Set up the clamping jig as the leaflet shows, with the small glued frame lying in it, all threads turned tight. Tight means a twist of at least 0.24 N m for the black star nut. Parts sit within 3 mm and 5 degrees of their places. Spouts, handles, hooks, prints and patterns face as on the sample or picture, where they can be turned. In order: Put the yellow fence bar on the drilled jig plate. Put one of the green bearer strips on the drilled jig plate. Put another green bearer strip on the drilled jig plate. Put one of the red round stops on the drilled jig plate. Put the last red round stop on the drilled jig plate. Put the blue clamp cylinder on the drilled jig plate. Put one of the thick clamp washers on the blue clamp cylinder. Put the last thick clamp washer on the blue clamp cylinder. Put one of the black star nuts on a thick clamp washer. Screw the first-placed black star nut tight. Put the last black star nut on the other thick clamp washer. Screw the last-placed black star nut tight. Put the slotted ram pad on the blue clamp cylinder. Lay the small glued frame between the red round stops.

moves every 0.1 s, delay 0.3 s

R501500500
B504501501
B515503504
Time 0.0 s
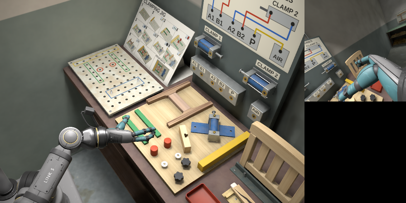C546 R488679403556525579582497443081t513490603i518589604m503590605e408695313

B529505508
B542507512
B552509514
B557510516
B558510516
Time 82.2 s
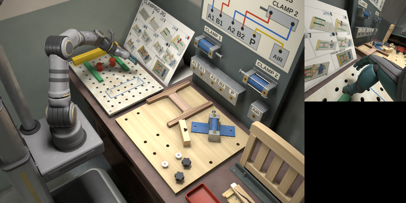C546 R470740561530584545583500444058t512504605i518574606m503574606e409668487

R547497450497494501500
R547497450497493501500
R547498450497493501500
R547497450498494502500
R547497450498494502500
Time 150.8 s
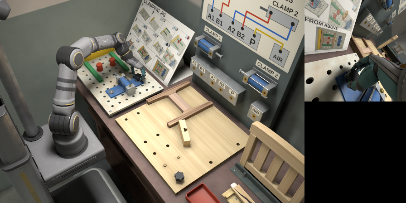C546 R479751544501600500586499448030t508518604i519559605m504561605e416682490

hold
hold
R501499498500513501500
R501499498500524501500
R501500498500526500500
R500500498500521500500
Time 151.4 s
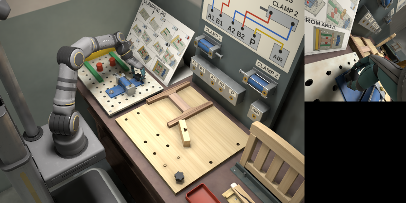C546 R479752544501600500583499445030t508518604i519559605m504561605e416683491

hold
hold
hold
Rt514525492m499489497
hold
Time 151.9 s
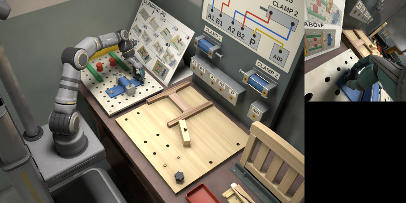C546 R479752544501600500566499425029t510518604i519558605m504561605e419688497

hold
R499499497t508513497i498493498m499495498
R499498497t499500500i500500501m501500500
R499497497t500499500i500501500m500501500
R499496498500502500500t500499500i500502500m500502500
R500491499t501499500i500502499m500502500
R500485499t500498500i500502500m500503500
R500477499t501492500i499509500m500508500
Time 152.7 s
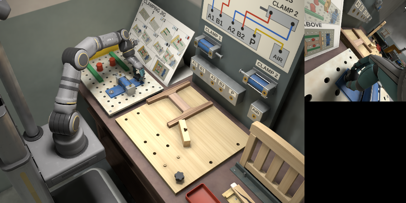C546 R479751544501600500565499424032t510516605i520559606m504562606e419688497

R500473499t502493500
R501475500t502495500i498507500m499504500
R501480500t502499500
hold
R501494499
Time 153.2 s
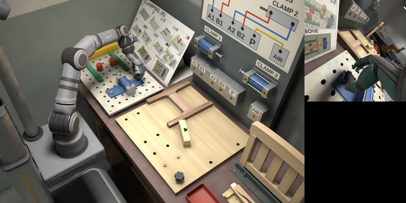C546 R479745544501600500564499423046t511510605i519567606m504569606e419687496

hold
hold
hold
B499499500
B493493500
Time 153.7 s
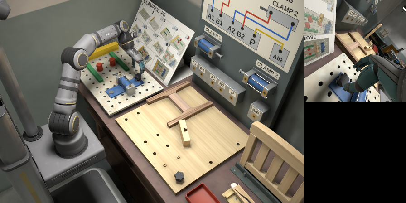C546 R479739544501600500564499423049t513509605i518570606m503570606e419687495

B484482501
B475472501
B472468501
B475472501
B484482501
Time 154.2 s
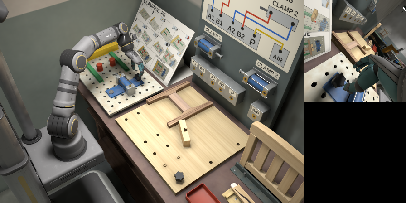C546 R478740538501600500564499423048t513509605i518570606m503570606e418687491

R500501502
hold
hold
hold
hold
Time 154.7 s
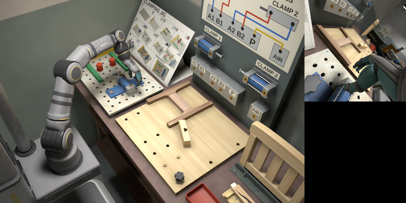C546 R476739524501600500564499423048t513509605i518570606m503570606e416687475

R506500486
R511500472
R518500454500501500500
R522500443
R524500436500502501500
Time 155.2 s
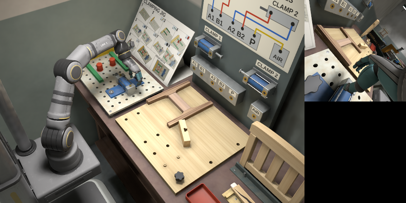C546 R477740523501600500564499423048t513509605i518570606m503570606e416687475

R525500433
R526500432
R526501432500502500500
R526501433
R525501433
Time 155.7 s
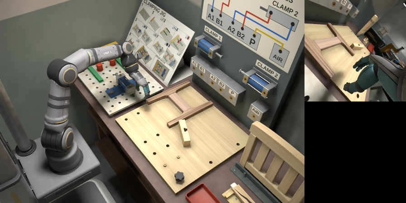C546 R487740498501600500563500422048t513509605i518570606m503570606e416677462

R525500433500501500500
R525500433
R526500433499502500500
R526501433
R526501433500502500500
